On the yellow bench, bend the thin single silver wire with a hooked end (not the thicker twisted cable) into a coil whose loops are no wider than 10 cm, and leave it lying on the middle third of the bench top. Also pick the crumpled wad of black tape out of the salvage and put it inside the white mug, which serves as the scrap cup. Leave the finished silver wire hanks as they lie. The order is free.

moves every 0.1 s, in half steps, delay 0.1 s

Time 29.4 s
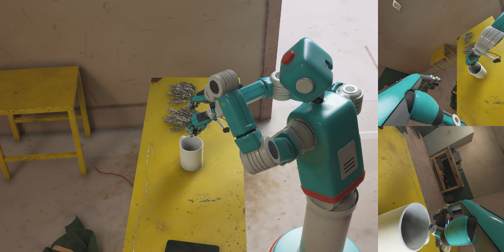C540 R494800590468594511409472469005t511523581i515538582m504538582r494527540l486527536e569771618 L504738544500600500568500427064t510508581i514431582m503430583r492430580l481431568e539740502

R490500482499498503500
R498498490
hold
hold
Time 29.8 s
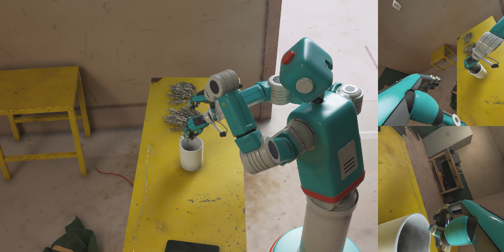C540 R491800586466594511410471469005t511523581i515538582m504538582r494527540l486527536e567772613 L504738544500600500568500427064t510508581i514431582m503430583r492430580l481431568e539740502

hold
hold
R503500501
hold
R504500500
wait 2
R504498500
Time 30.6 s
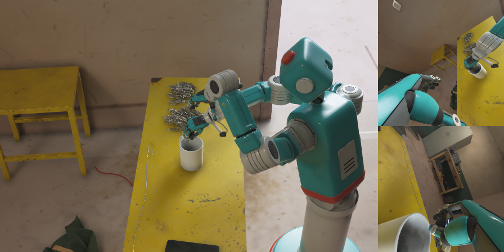C540 R491800587466594511410471469005t511523581i515538582m504538582r494527540l486527536e567772613 L504738544500600500568500426064t510508581i514431582m503430583r492430580l481431568e539740502

hold
R504506500
R506520500
R506530500
R506534500
R506526500
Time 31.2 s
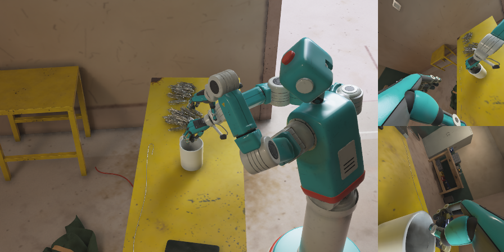C540 R492805587466594511410471469005t511523581i515538582m504538582r494527540l486527536e568776613 L504738544500600500568500426064t510508581i514431582m503430583r492430580l481431568e539740502

R506512500
Rt500504499m500497499
hold
hold
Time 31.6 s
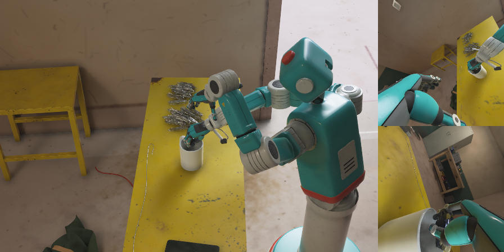C540 R492808587466594511410471469005t511523581i515538582m504538582r494527540l486527536e568777613 L504738544500600500568500426064t510508581i514431582m503430583r492430580l481431568e539740502

Rt500502499m500499499
Rt500499500i500499500m500500499
R502498499t500498500i500502500m500502500
Rt500496500i500505500m500504500
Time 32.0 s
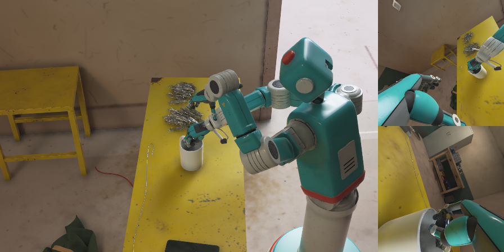C540 R492807587466594511410471469006t511522581i515538582m504539582r494527540l486527536e568777613 L504738544500600500568500426064t510508581i514431582m503430583r492430580l481431568e539740502

Rt500489500i500512500m500512500r500500501l500500501
Rt499485501i500516501m500517501r500499502
Rt499487500i500513500m500514500r500499503
Rt499492500i500508500m500508500l500500501
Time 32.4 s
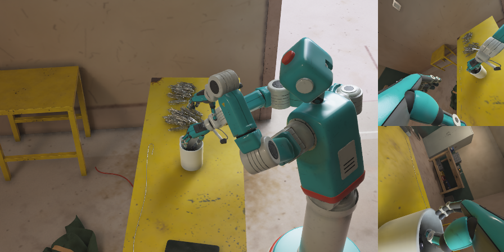C540 R492807587466594511410471469031t511511582i515552583m504552583r494527541l486527537e568777613 L504738544500600500568500426064t510508581i514431582m503430583r492430580l481431568e539740502

Rt500496500l500499502
Rr500500501
Rl500499502
hold
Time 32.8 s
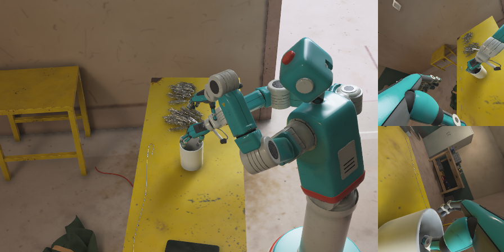C540 R492807587466594511410471469041t510505582i515557583m504557583r494526543l486526539e568777613 L504738544500600500568500426064t510508581i514431582m503430583r492430580l481431568e539740502

hold
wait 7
R504494500
R504486500
R506478500500502500500
